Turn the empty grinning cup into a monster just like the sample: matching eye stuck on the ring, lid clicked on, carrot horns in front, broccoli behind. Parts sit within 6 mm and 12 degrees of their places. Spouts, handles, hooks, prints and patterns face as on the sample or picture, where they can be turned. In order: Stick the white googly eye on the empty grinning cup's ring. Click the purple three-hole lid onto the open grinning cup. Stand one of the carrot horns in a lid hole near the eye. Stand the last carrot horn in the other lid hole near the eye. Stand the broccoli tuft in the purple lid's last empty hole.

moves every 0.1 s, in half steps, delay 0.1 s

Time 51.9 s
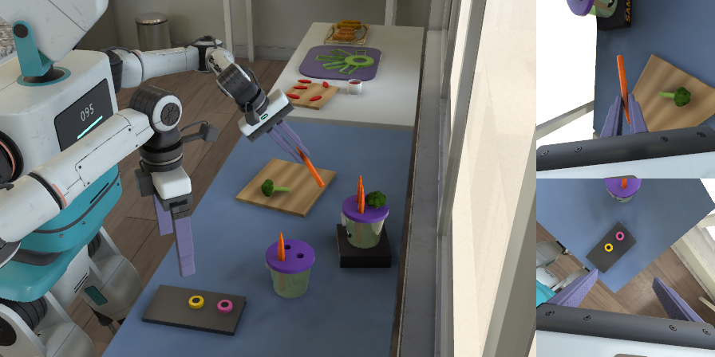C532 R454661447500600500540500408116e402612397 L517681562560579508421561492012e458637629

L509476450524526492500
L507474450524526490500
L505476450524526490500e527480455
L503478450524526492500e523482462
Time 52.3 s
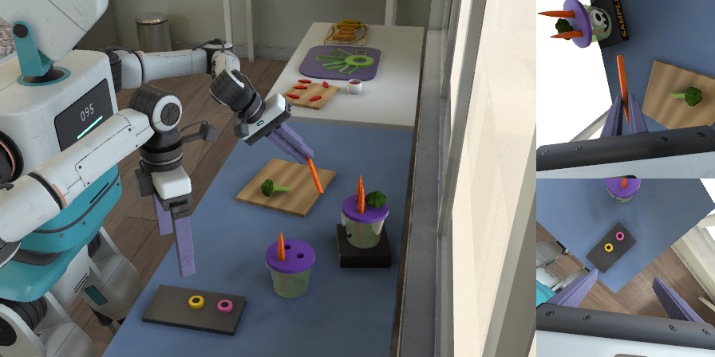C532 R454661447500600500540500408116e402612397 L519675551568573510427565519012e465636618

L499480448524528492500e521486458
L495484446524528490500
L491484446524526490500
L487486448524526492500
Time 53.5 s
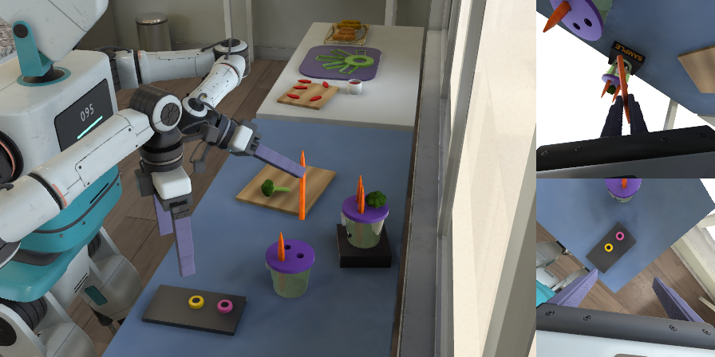C532 R454661447500600500540500408116e402612397 L513665516585553498474545585012e475626590

L485486446524526490500
L485488444524526492500e499474458
L483490444524528492500e497470462
L483488444524528490500e497476466
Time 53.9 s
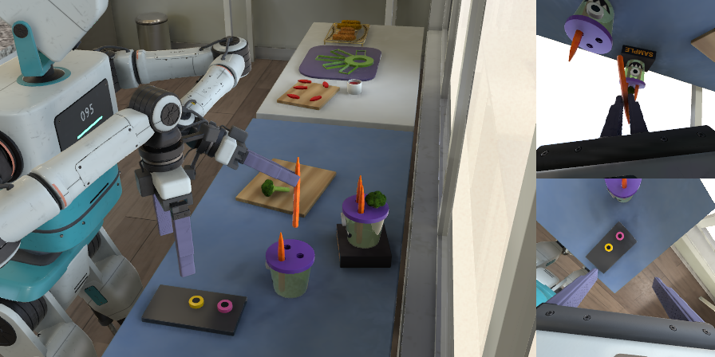C532 R454661447500600500540500408116e402612397 L509662504588547491495529596012e476622580

L483488444524528492500e495478466
L483490446524526492500
L485496452522522492500
L487502460518518494500
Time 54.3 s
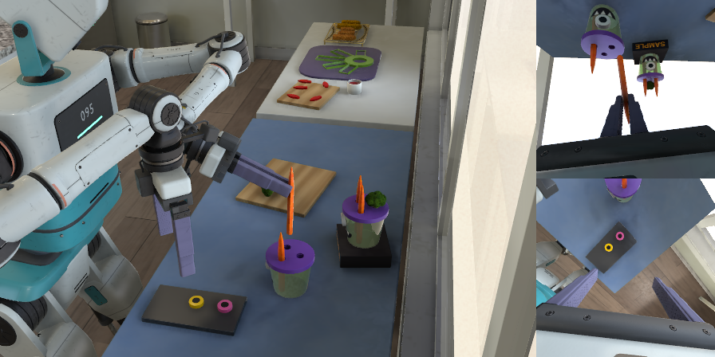C532 R454661447500600500540500408116e402612396 L505660492588544481516510598012e475616573

L491512474510514496500
L496516486506508498500
L498516494
L500512498
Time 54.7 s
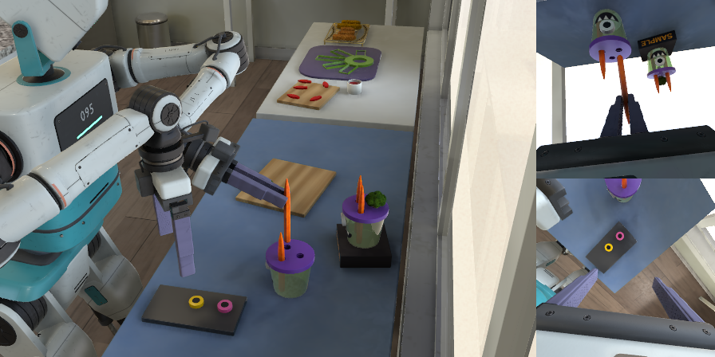C532 R454661447500600500540500408116e402612396 L503662486587542476526500596012e474616569

hold
L500502500
hold
hold
hold
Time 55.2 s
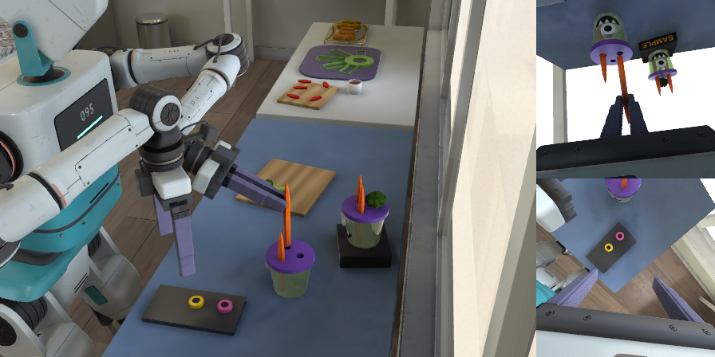C532 R454661447500600500540500408116e402612396 L503664485587543476527500596012e474617568

L500502502
L500506502
L500508500500500498500
L500512500
L500520502
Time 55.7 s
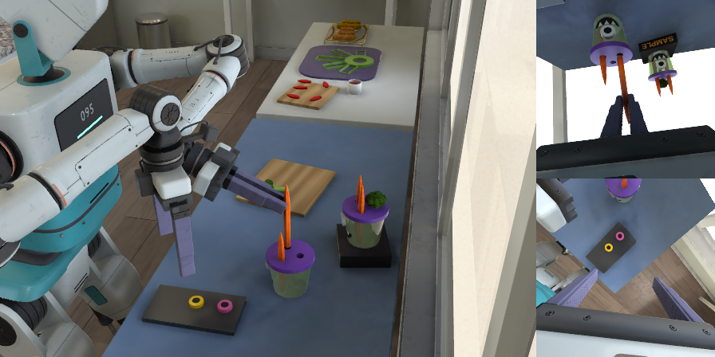C532 R454661447500600500540500408116e402612396 L503665485587542476527500596012e474617568

L500530502
L500538500
L500548500
L500554500
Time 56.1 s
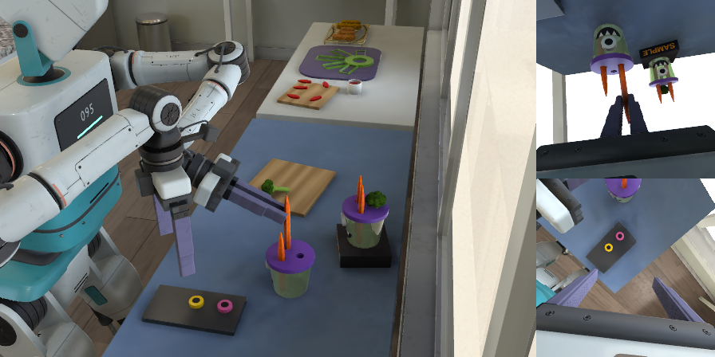C532 R454661447500600500540500408116e402612396 L503672486588542476526500596012e475621567

L500552500
L500546500
L498538500
L498528500
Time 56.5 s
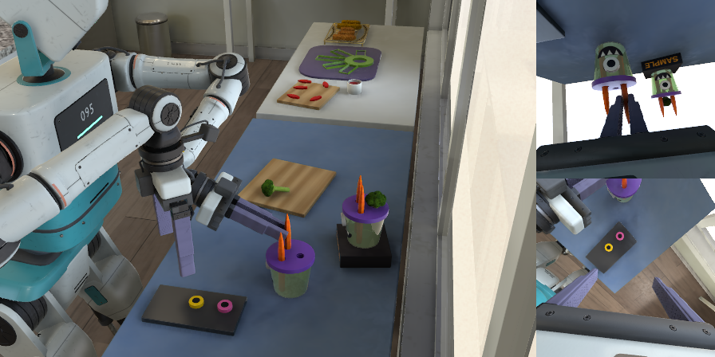C532 R454661447500600500540500408116e402612396 L503683486588542476526500596012e475627565

L500516500
L500508500
L500504500
hold
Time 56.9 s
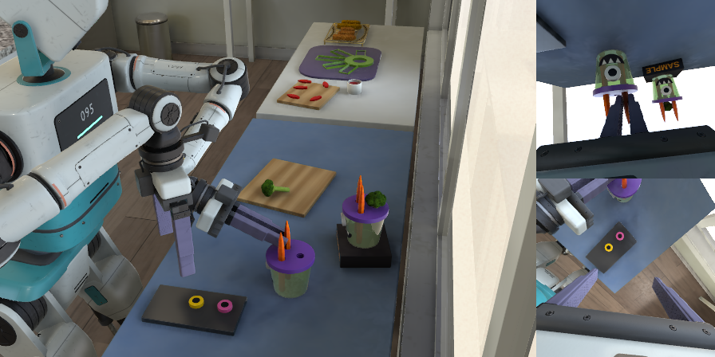C532 R454661447500600500540500408116e402612396 L503686486588542476527500596012e475630565

hold
L500500500500500500514
hold
hold
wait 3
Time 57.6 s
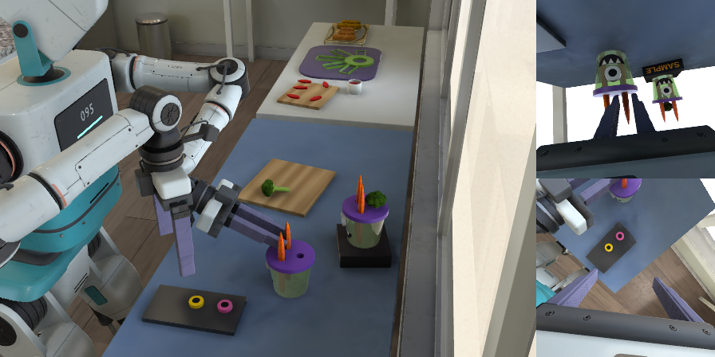C532 R454661447500600500540500408116e402612396 L503686486588542476527500596026e475630565

hold
hold
hold
L496496502
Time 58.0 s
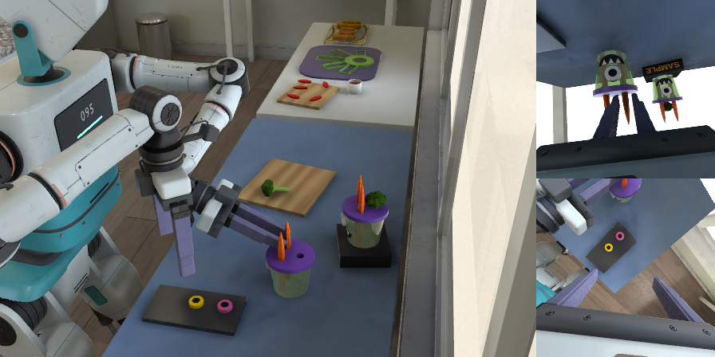C532 R454661447500600500540500408116e402612396 L503686486588542476527500596026e475630565

L490490504
L482484512
L479482526500496500536
L483484548500492502500
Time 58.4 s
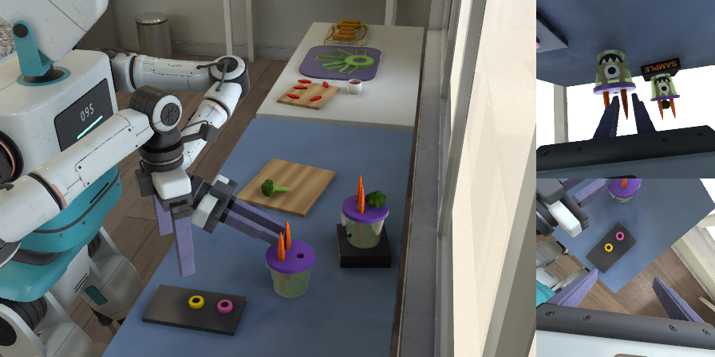C532 R454661447500600500540500408116e402612396 L500684488588542476526500596026e475629565

L489490570500490502500
L498500592500486502500e505492554
L502508604502482504500e505492562
L504510610502482504500
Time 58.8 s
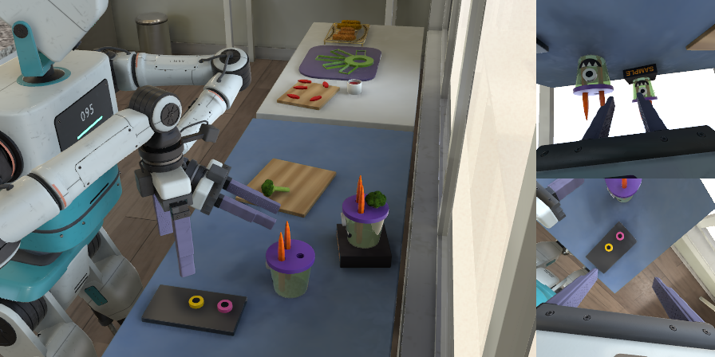C532 R454661447500600500540500408116e402612396 L499683505589544484518500598058e476627574

L506512610500482504500
L506516610500480504500
L506518608500480504500
L504520606502482504500
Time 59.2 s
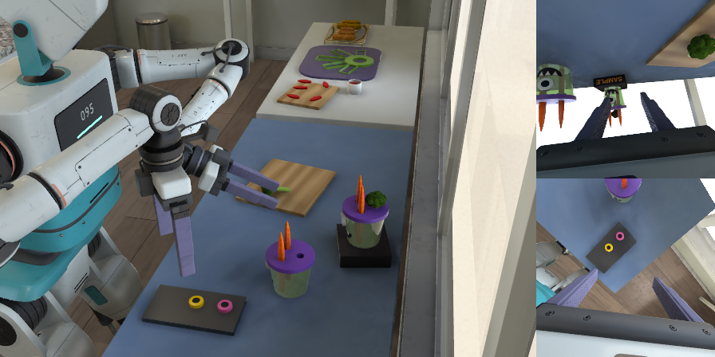C532 R454661447500600500540500408116e402612396 L500685529588546496504501600062e475627590

L504522606502482504500
L504522602500482502500
L500524598500484502500e473500569
L494524582500488502500
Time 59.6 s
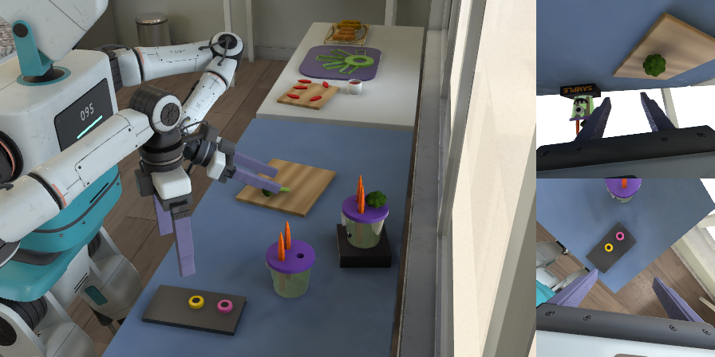C532 R454661447500600500540500408116e402612396 L500690551587549507492500600062e470629608

L489524564500490502500
L483524544
L481522528e486522520
L484516516e488524516
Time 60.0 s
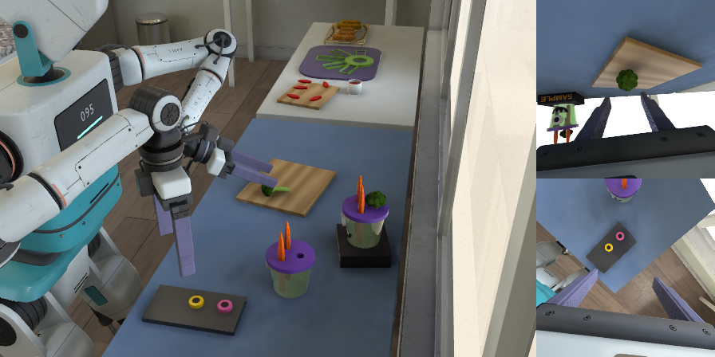C532 R454661447500600500540500408116e402612396 L497695564586550512486500599062e465630619

L490510508e492518510
Le496512502
L500500502
hold
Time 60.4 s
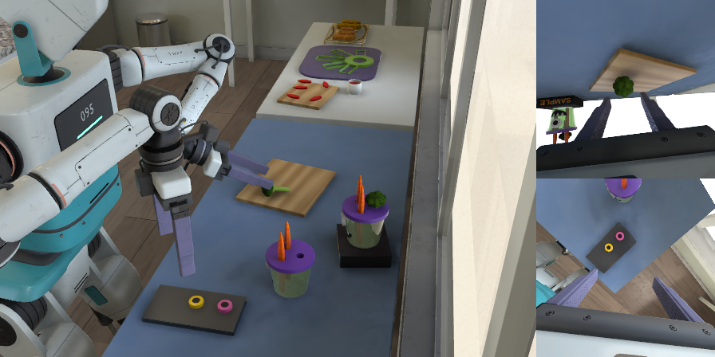C532 R454661447500600500540500408116e402612396 L496697566586550512486500599062e463634621

L500500500
L500502500500498500500
L500506500
L500512500
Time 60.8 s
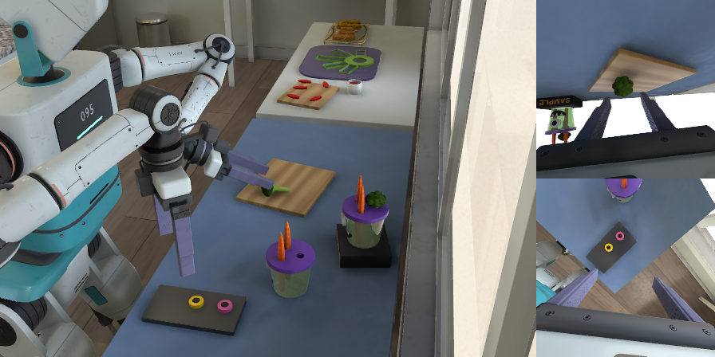C532 R454661447500600500540500408116e402612397 L496697566586550513485500599062e463634622

L500522498
L502530498e498526496
L502530498500500502500e494528502
L500526500e494524500
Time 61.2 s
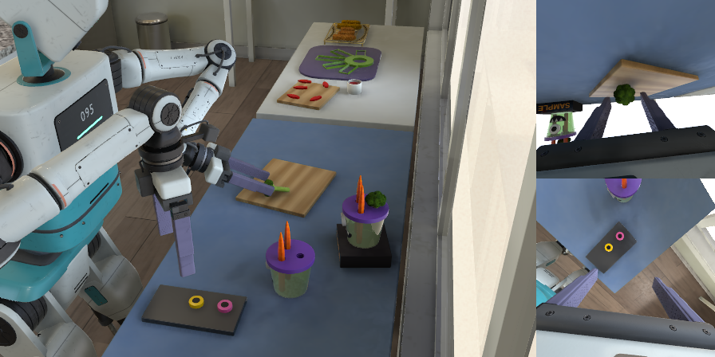C532 R454661447500600500540500408116e402612397 L496703566586550513485500599062e464637620

L500518500500500500500
L500510500
hold
hold
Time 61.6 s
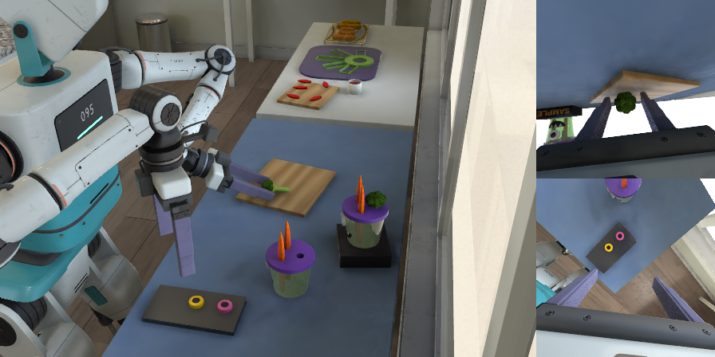C532 R454661447500600500540500408116e402612396 L496706566586550513485500599062e463641620

L500500500500500500476
hold
hold
hold
hold
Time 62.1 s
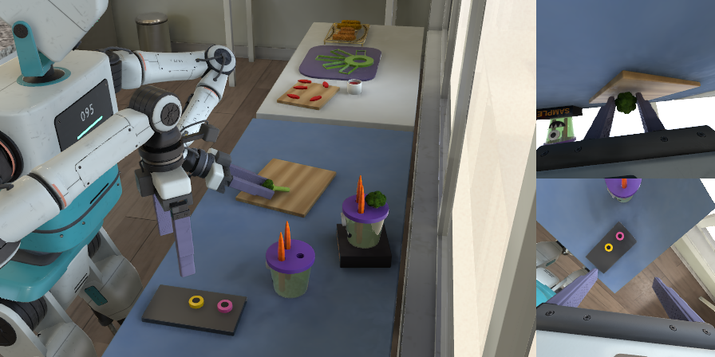C532 R454661447500600500540500408116e402612396 L496706566586550513485500599043e463641620

hold
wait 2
L500494500
L502486498500498500500
L504476494498496500500
